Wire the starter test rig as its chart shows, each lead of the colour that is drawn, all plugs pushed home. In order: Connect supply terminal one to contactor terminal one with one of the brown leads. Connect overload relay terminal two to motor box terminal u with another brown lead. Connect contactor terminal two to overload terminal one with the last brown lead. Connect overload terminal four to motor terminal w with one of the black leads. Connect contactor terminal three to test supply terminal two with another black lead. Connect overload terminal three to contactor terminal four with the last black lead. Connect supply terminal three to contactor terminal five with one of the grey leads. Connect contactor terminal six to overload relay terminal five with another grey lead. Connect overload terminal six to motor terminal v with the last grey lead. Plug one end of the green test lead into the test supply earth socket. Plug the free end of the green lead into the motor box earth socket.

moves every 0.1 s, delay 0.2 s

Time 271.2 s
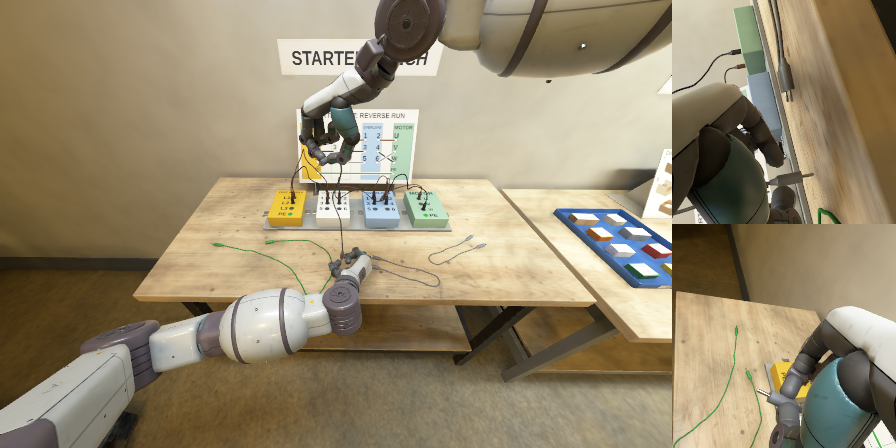C543 R495554357496600495419500559000t523544633i528569635m509556578e623492300 L504645367456542579414505449011t524464633i526419635m509445592e394624287 E500543

L497502519499500500500t500496500i500505500
L497502514t500498499i500502499
L497501508t500501500i500501500
Lt500498500i500501500
Lt500499499i500503499
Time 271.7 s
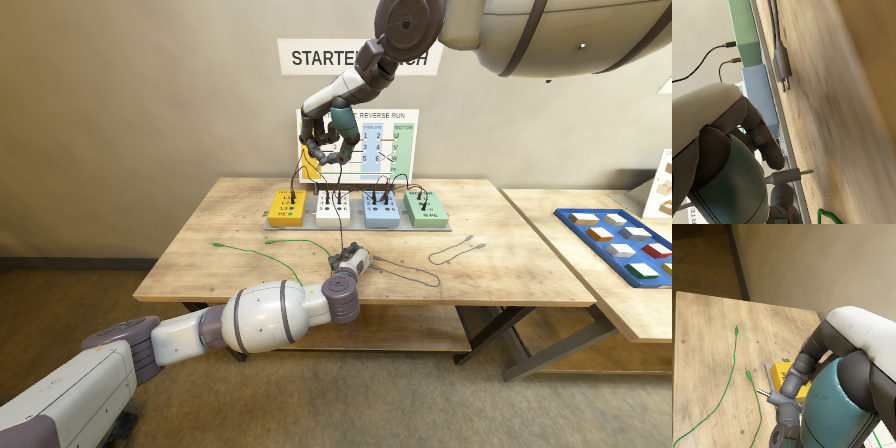C543 R495554357497600495419500559000t523544633i528569635m509556578e623492299 L503646373456543579414504449007t524462633i526422635m509445592e394622289 E500543

Lt500500501i500501500
Lt500498501i500503501
Lt500496501i500504501
Lt500495500i501505500
Lt500495500i501505500
Lt500500499i500501499
